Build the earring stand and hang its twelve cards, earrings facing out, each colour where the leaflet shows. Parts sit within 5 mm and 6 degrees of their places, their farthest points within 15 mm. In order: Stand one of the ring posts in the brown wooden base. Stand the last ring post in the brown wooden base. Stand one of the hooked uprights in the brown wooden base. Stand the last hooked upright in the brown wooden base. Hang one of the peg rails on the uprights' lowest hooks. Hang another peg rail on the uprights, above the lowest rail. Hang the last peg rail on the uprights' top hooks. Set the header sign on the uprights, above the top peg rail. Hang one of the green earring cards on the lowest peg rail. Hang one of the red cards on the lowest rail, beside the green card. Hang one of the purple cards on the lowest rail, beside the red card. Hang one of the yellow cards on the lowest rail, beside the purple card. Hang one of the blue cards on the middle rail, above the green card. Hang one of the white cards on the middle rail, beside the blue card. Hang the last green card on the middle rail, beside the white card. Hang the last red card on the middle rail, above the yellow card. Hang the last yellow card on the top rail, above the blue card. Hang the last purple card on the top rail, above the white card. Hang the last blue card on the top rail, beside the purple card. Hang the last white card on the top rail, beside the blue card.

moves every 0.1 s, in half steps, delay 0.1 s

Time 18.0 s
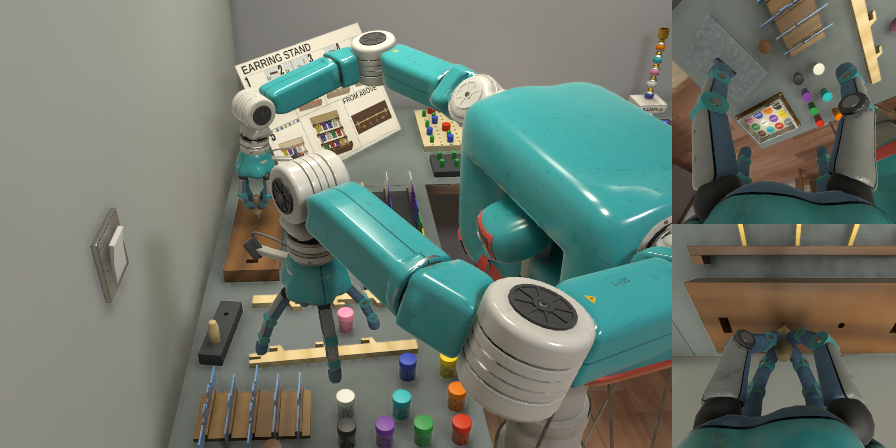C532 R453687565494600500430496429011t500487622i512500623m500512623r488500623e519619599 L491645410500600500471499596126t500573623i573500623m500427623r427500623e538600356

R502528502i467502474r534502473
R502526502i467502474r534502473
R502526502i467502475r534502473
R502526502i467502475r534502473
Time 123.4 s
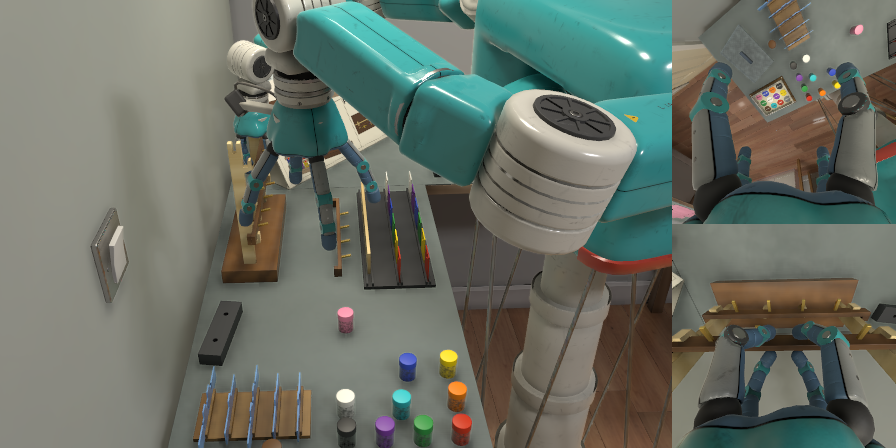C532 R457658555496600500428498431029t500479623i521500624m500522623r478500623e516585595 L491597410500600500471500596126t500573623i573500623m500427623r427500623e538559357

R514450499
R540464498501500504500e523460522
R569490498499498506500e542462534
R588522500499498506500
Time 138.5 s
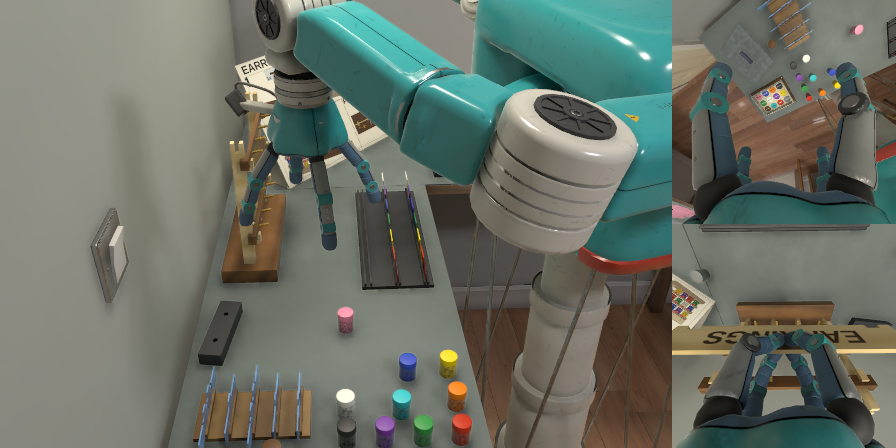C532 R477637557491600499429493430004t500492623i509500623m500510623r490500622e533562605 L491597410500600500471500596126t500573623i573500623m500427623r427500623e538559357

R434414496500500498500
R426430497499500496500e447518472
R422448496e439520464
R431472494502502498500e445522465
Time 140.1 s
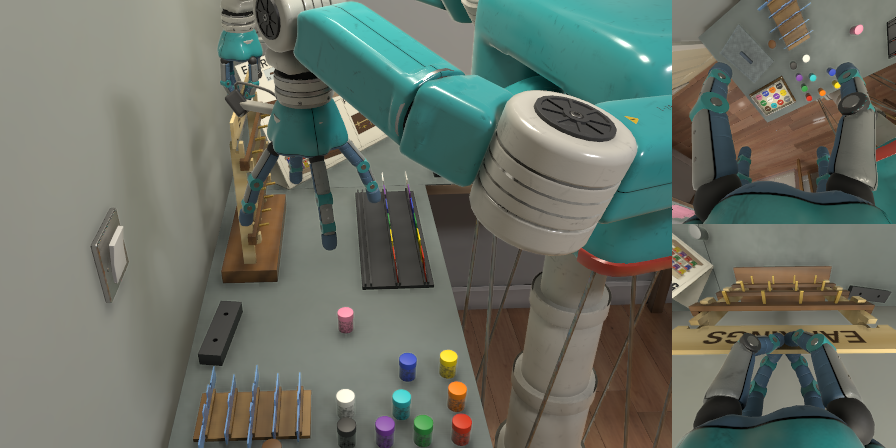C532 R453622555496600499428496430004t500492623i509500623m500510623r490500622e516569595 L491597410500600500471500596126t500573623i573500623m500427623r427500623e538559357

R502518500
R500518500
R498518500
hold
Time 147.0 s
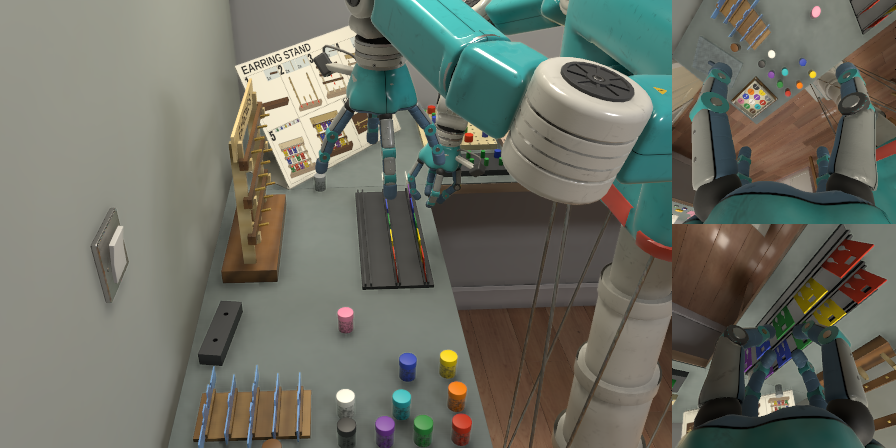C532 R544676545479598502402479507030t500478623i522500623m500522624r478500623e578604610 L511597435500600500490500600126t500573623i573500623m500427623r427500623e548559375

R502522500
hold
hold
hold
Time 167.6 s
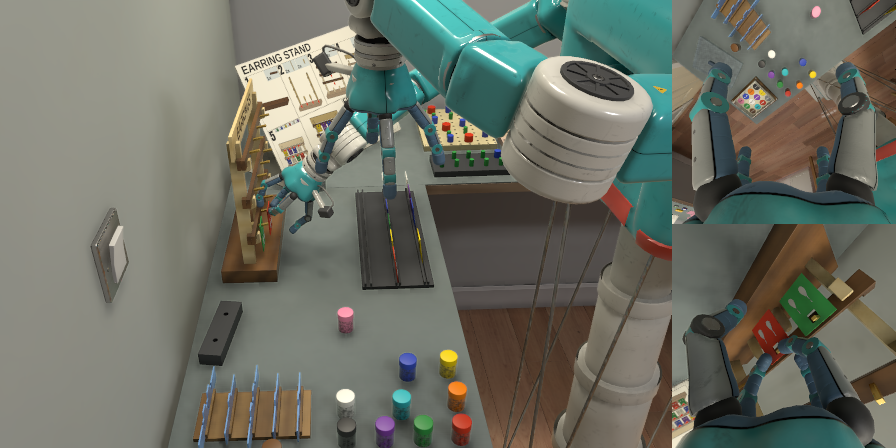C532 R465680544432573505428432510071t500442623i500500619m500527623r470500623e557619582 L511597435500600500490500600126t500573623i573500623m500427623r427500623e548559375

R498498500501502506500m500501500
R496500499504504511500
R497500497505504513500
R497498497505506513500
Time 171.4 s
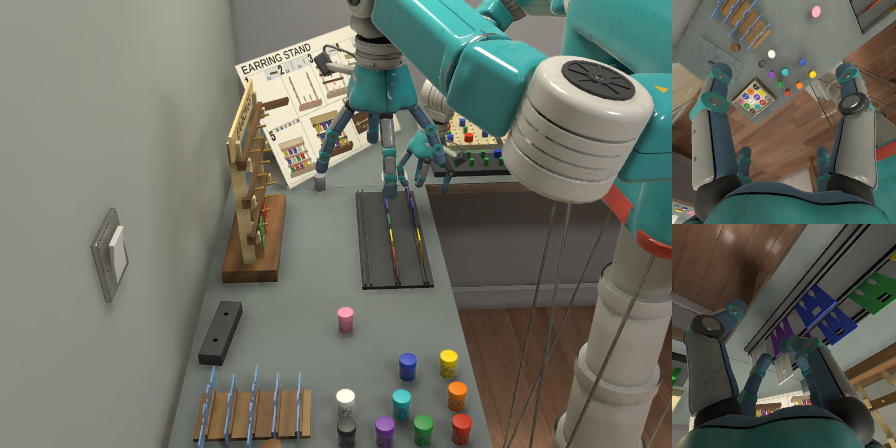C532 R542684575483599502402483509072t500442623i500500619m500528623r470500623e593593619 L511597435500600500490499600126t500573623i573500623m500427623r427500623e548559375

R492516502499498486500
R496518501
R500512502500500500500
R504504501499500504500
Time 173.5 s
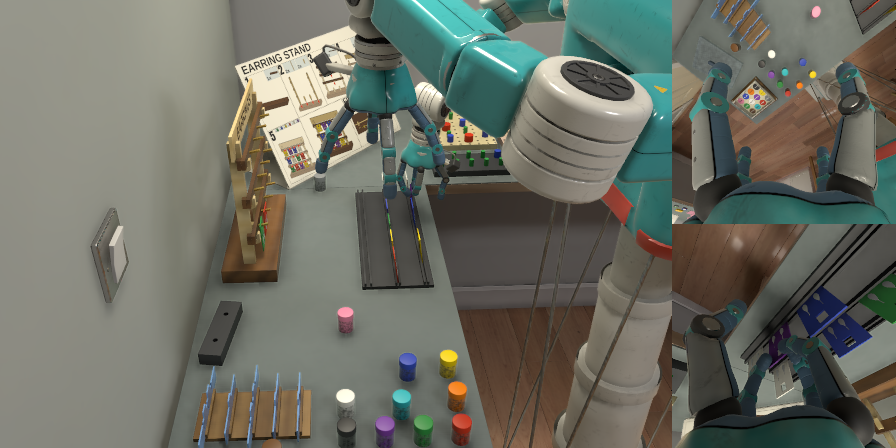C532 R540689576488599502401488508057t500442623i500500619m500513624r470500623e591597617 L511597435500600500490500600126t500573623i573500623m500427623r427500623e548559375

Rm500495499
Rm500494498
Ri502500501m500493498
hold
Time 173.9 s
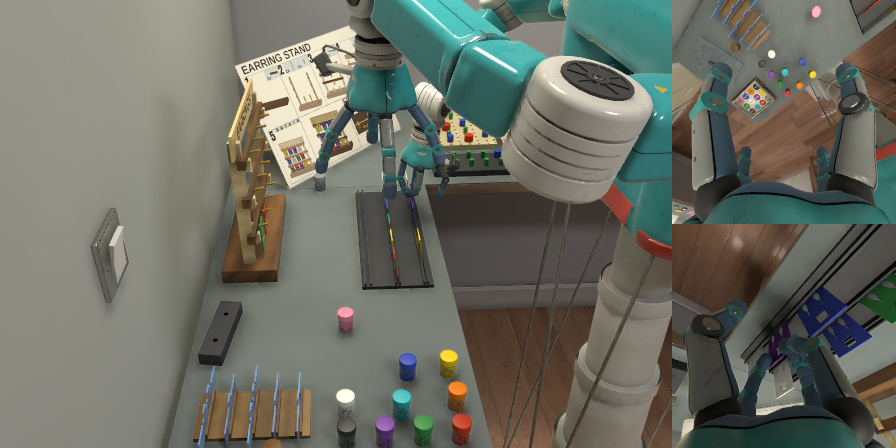C532 R540689576488599502401488508056t500442623i501500618m500512624r470500623e591597617 L511597435500600500490500600126t500573623i573500623m500427623r427500623e548559375

Rm500494497
hold
hold
R502480500
R502458500
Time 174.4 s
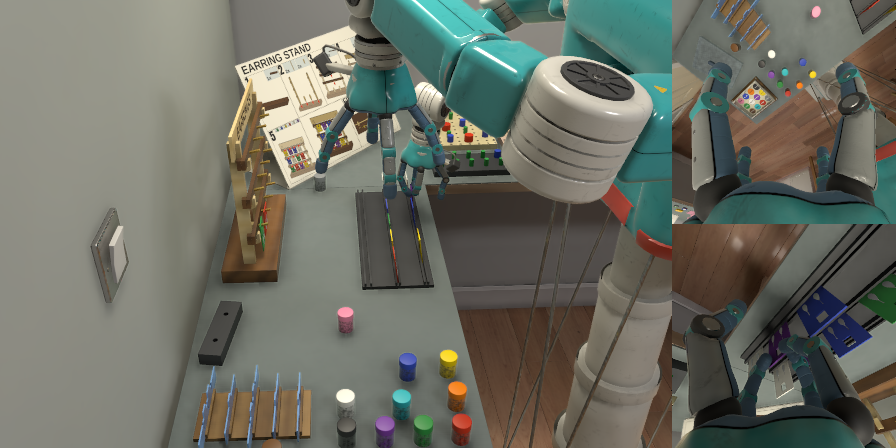C532 R540689576488599502401488508055t500442623i501500618m500511624r470500623e591597617 L511597435500600500490500600126t500573623i573500623m500427623r427500623e548559375

R500432500
R498416500500500502500
R476418493500502508500
R449434482499502516500e484476499
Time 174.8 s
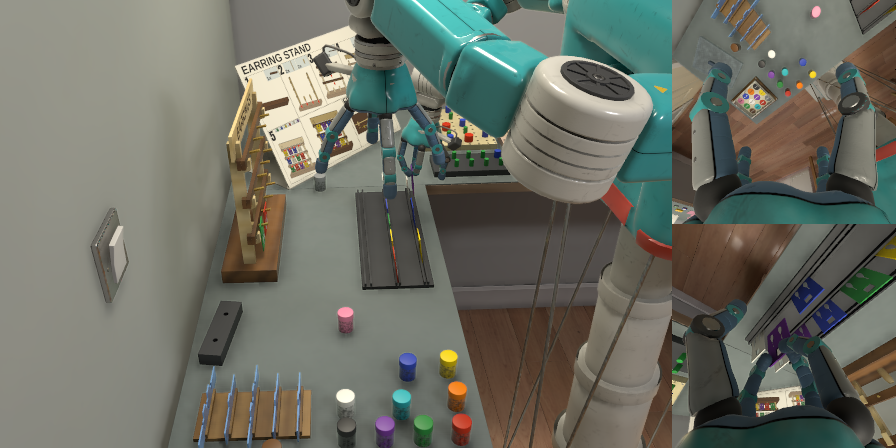C532 R539674575487599502401487508055t500442623i501500618m500511624r470500623e591588619 L511597435500600500490500600126t500573623i573500623m500427623r427500623e548559375

R425468475499500523500e471514490
R410498472500500527500
R405514469500502529500
R405516469500502531500
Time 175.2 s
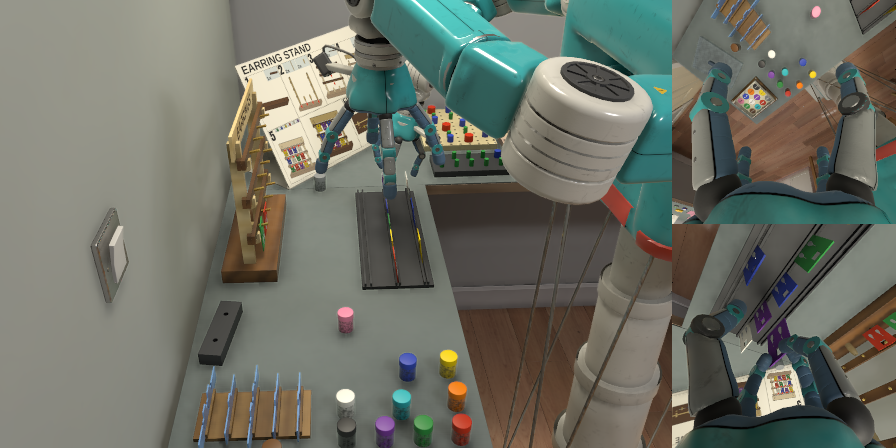C532 R522669570470595502405470509055t500442623i501500618m500511624r470500623e586590618 L511597435500600501490499600126t500573623i573500623m500427623r427500623e548559375

R407516467500502531500
R407516469500502531500
R405516469500500531500
R406514471500500531500e464552455
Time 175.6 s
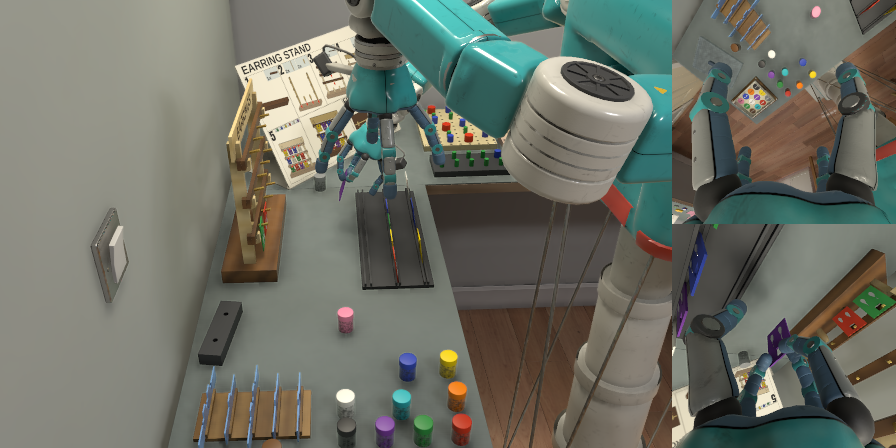C532 R501673563450587503414450510055t500442623i501500618m500511624r470500623e579604610 L511597435500600501490499600126t500573623i573500623m500427623r427500623e548559375

R411514474499500525500e462542455
R414514479500502518500e461534453
R422512488501502514500e462526455
R429510495
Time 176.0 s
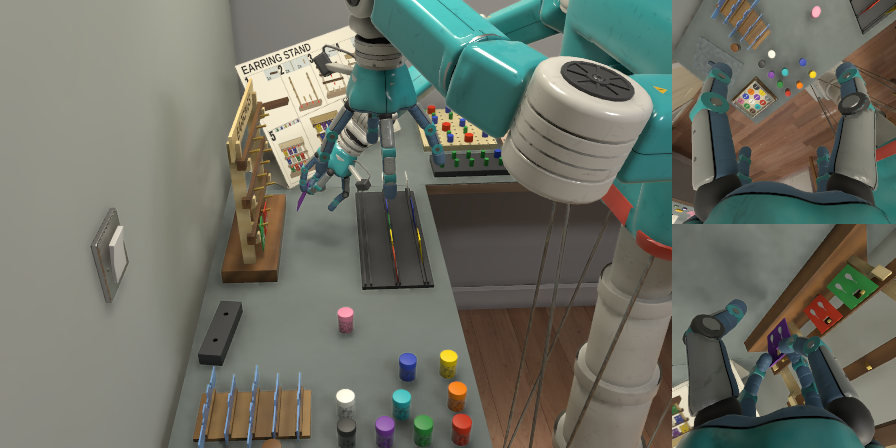C532 R481677558437578503423437511055t500442623i501500618m500511624r470500623e570613600 L511597435500600501490499600126t500573623i573500623m500427623r427500623e548559375

R444510498501500504500
R457506499
R478502501
hold
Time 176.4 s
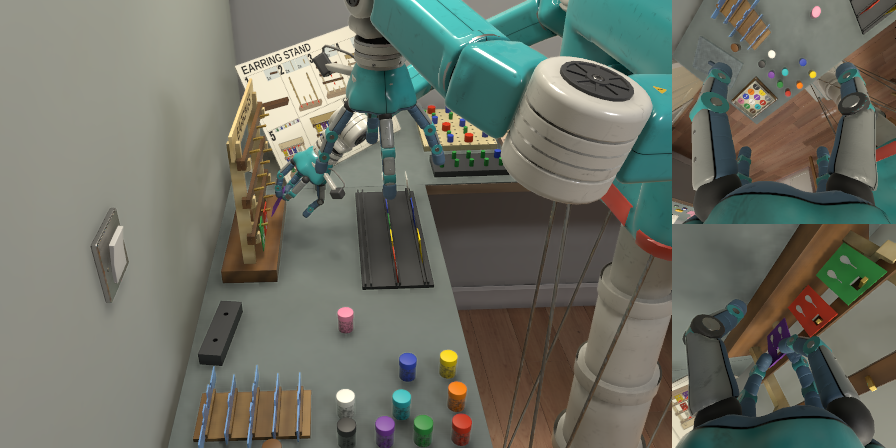C532 R470680558435576504425435510055t500442623i501500618m500511624r470500623e563616593 L511597435500600500490500600126t500573623i573500623m500427623r427500623e548559375

hold
hold
hold
R495496503498498500500
R487494505
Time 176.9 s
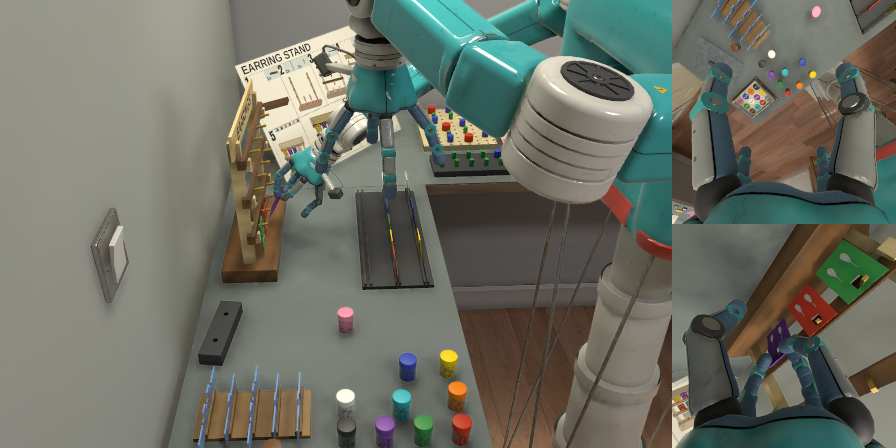C532 R470680558435576503425435510055t500442623i501500618m500511624r470500623e563616592 L511597435500600501490499600126t500573623i573500623m500427623r427500623e548559375

R484496503
R488500501
R490500500
R490498500
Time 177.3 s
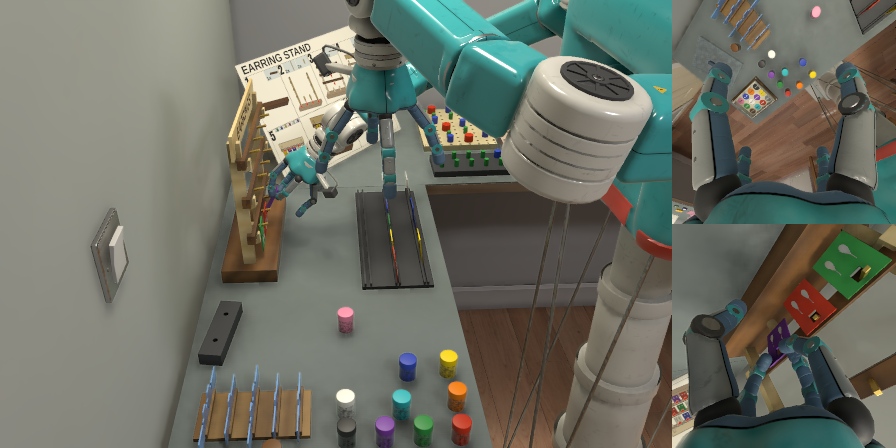C532 R467680558435576502425435510055t500442623i501500618m500511624r470500623e561615591 L511597435500600501490499600126t500573623i573500623m500427623r427500623e548559375

R494498499
hold
hold
hold
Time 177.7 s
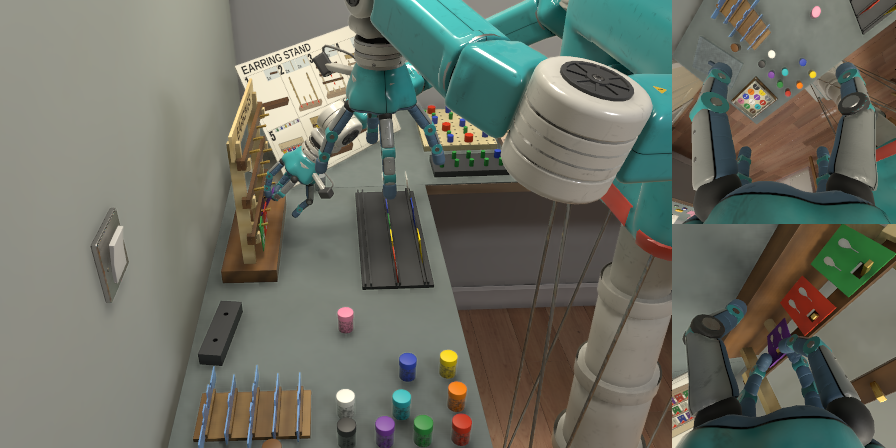C532 R465680559435576502425435510055t500442623i501500618m500511624r470500623e560615589 L511597435500600501490499600126t500573623i573500623m500427623r427500623e548559375

Ri499500500m500506500
hold
Rm500506500
Rm500506499
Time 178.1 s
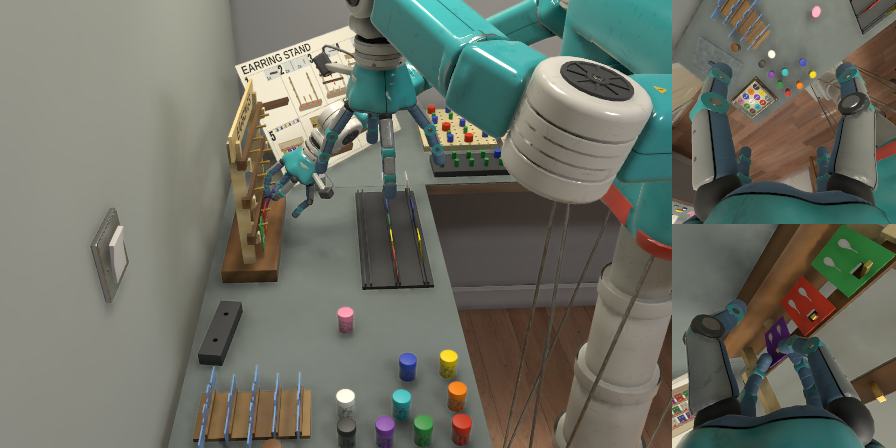C532 R465680558435576502425435510059t500442623i500500619m500515623r470500623e560615590 L511597435500600501490499600126t500573623i573500623m500427623r427500623e548559375

Rm500506499
Rm500507500
Rm500509501
Ri501500500
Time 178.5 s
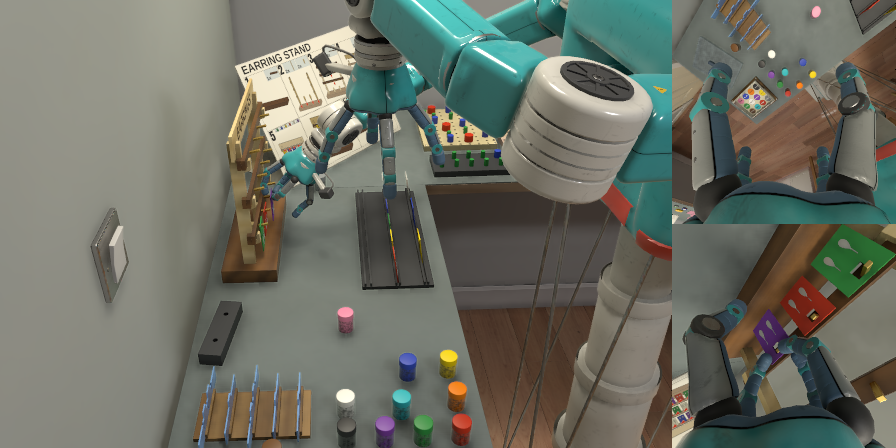C532 R465680559435576502425435510066t500442623i500500618m500522623r470500623e560615590 L511597435500600500490500600126t500573623i573500623m500427623r427500623e548559375

Rm500505500
hold
hold
R500498500503500503500
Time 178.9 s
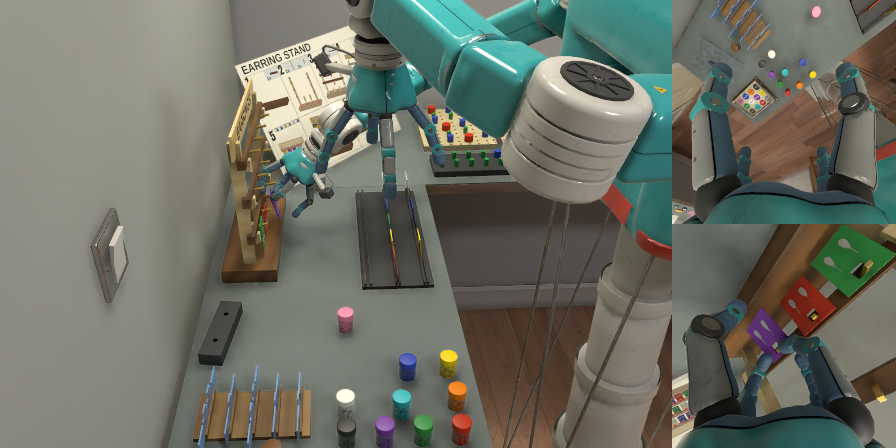C532 R465680559435576502425435510072t500442623i501500618m500528623r470500623e560615590 L511597435500600500490500600126t500573623i573500623m500427623r427500623e548559375

R498500498504502509500
R497500497504504511500
R498498498505504513500
R498498498503502516500
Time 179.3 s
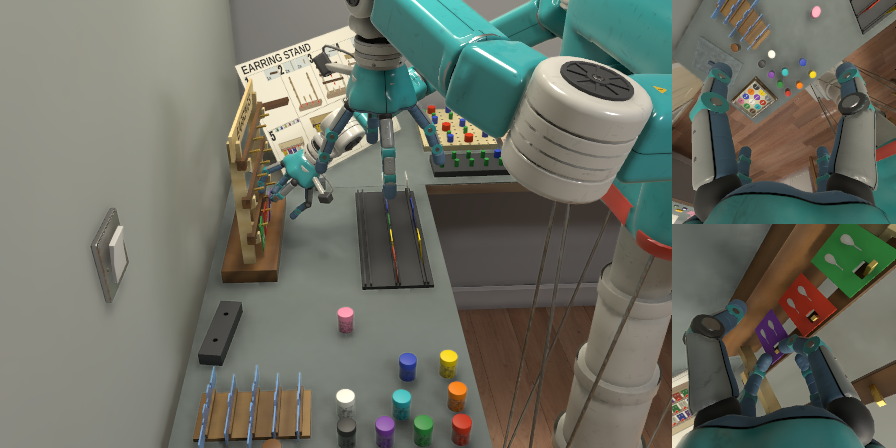C532 R464680558430572506429430509072t500442623i501500618m500528623r470500623e561617589 L511597435500600500490500600126t500573623i573500623m500427623r427500623e548559375

R498500498503502514500
R498500498505502513500
R498500498504502511500
R500498498
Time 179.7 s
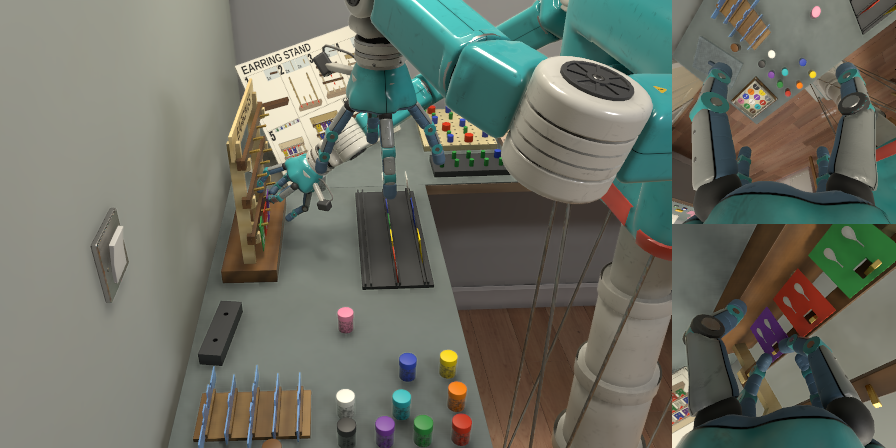C532 R463681558423563509437423508072t500442623i501500618m500528623r470500623e563622586 L511597435500600501490499600126t500573623i573500623m500427623r427500623e548559375

hold
hold
R520494500500502502500
R542490497e524500526
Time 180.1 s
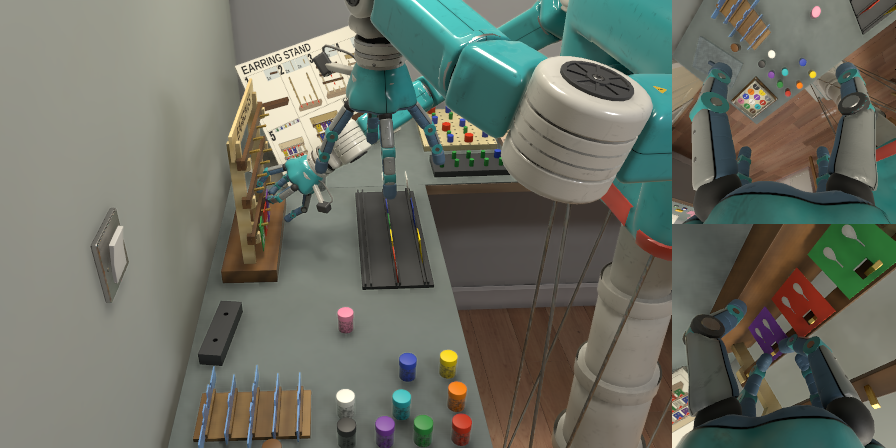C532 R463681558423563509438422508072t500442623i501500618m500528623r470500623e563623586 L511597435500600500490500600126t500573623i573500623m500427623r427500623e548559375

R567482498e537496541
R583476497502500498500e549494547
R595476486500500490500
R597478475498498482500
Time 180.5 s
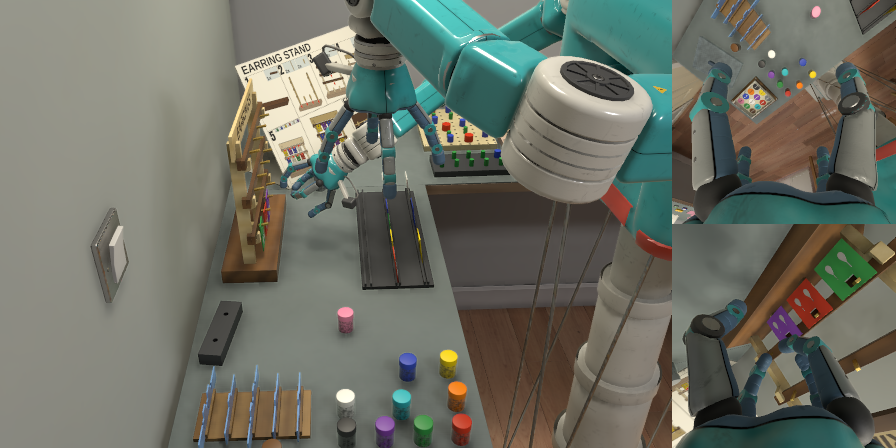C532 R478677557423563510437423508072t500442623i501500618m500528623r470500623e571622594 L511597435500600500490500600126t500573623i573500623m500427623r427500623e548559375

R597482465497498476500
R596486459496498472500
R595486457498498470500e504490511
R593486458498498470500e499490506
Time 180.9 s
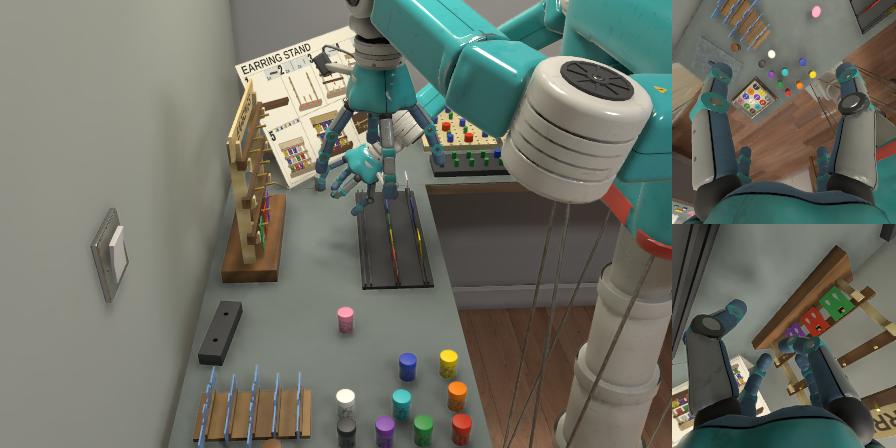C532 R501674548438578507422437509072t500442623i501500618m500528623r470500623e578620600 L511597435500600500490500600126t500573623i573500623m500427623r427500623e548559375

R593486458498498470500e498496502
R593488458498498470500e497502497
R595488457497498468500
R593488458496498470500
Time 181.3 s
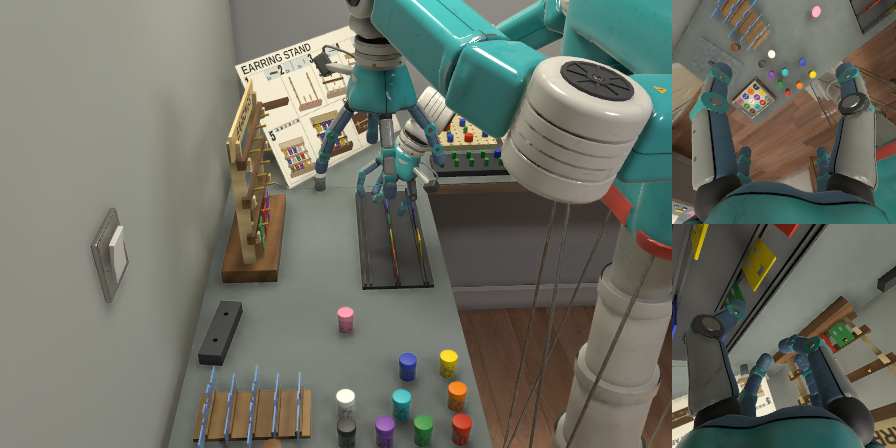C532 R522671539457590505410457509072t500442623i501500618m500528623r470500623e577620600 L511597435500600500490500600126t500573623i573500623m500427623r427500623e548559375

R589494459496498470500
R585504459498498472500
R567528469499500478500
R546548478499500484500
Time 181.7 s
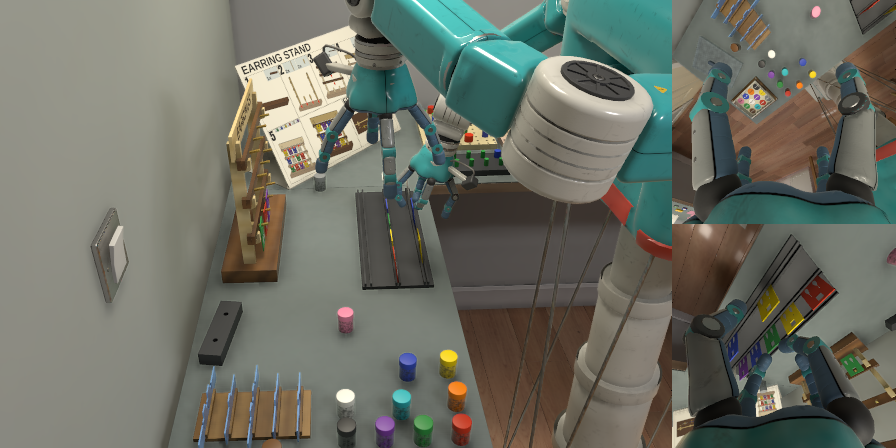C532 R539673530475597503404475508072t500442623i501500618m500528623r470500623e578625596 L511597435500600501490499600126t500573623i573500623m500427623r427500623e548559375

R524552489
R509542496
R502524500
hold
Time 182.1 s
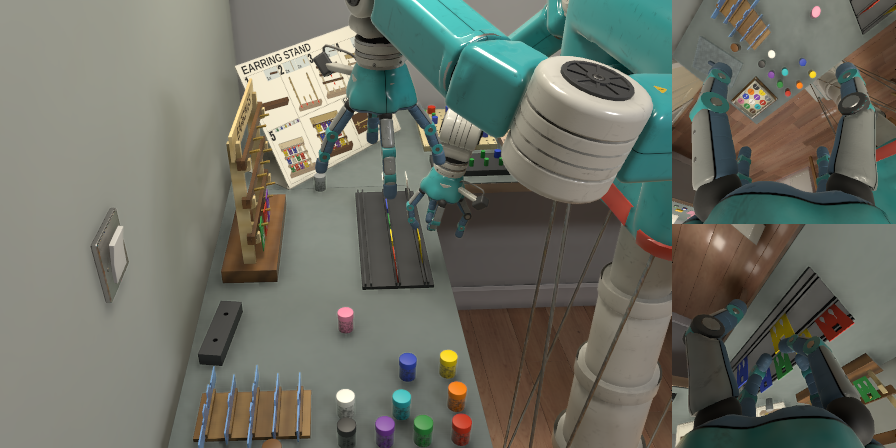C532 R543682529479598502403479509072t500442623i501500618m500528623r470500623e581628595 L511597435500600500490500600126t500573623i573500623m500427623r427500623e548559375

hold
hold
R496504501498500492500
R492508502499500486500
R490510500501500484500
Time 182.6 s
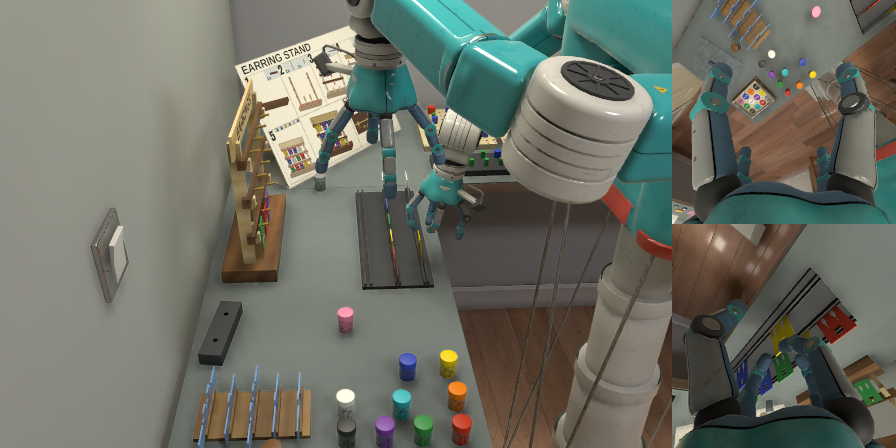C532 R542683529481598502402481509072t500442623i501500618m500528623r470500623e581628594 L511597435500600500490499600126t500573623i573500623m500427623r427500623e548559375

R490512500501498484500
R494516501499498488500
R498518500499500494500
R502512500
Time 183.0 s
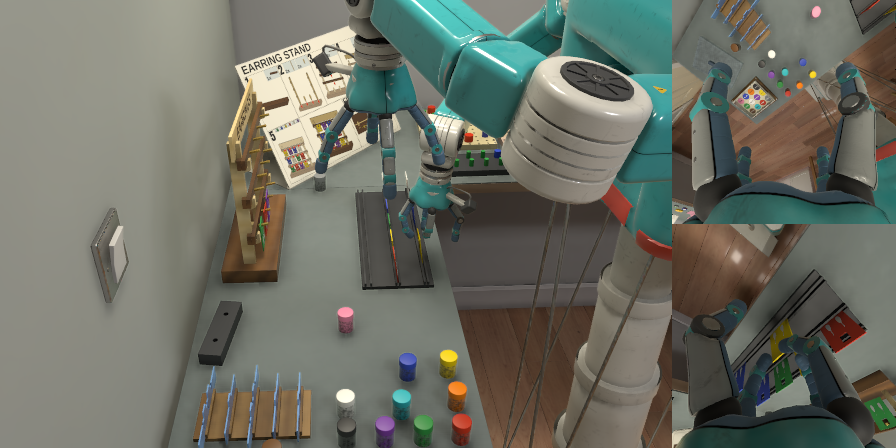C532 R540687529492600502401492508072t500442623i501500618m500528623r470500623e577628592 L511597435500600501490499600126t500573623i573500623m500427623r427500623e548559375

R502504500501500504500e501498504
R502500502500500508500
R502498502500500508500
hold
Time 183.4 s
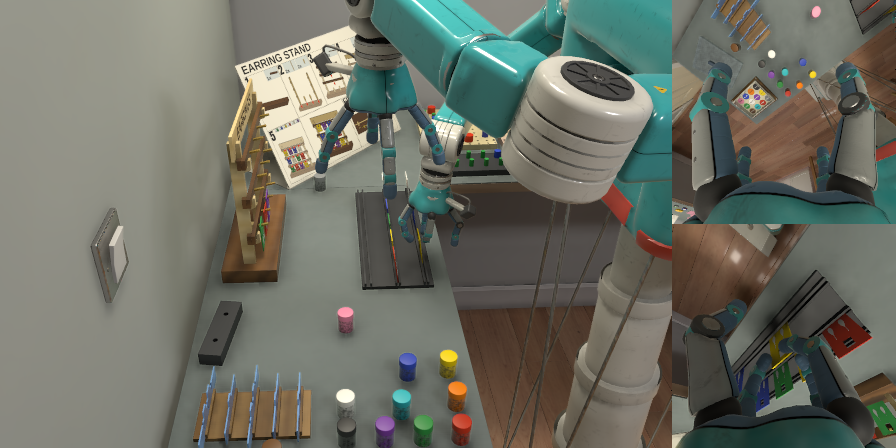C532 R540689529490599502401490508072t500442623i501500618m500528623r470500623e578628593 L511597435500600501490499600126t500573623i573500623m500427623r427500623e548559375

hold
hold
Rm500494501
hold
Rm500494501
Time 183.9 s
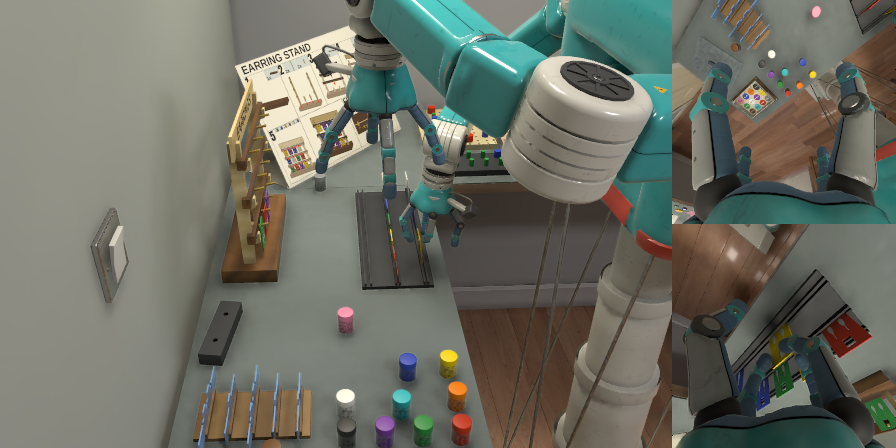C532 R541689529488599502401488508071t500442623i501500618m500527623r470500623e578628593 L511597435500600500490500600126t500573623i573500623m500427623r427500623e548559375

Rm500494501
Rm500493500
Rm500492500
Rm500491499
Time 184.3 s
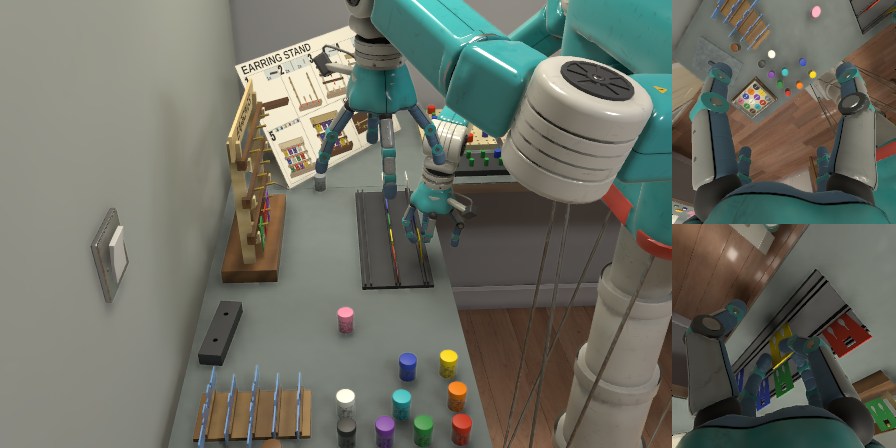C532 R541689529488599502401488508064t500442623i501500618m500520625r470500623e578628593 L511597435500600500490500600126t500573623i573500623m500427623r427500623e548559375

Rm500494499
hold
Rm500498499
Ri499500500m500496498
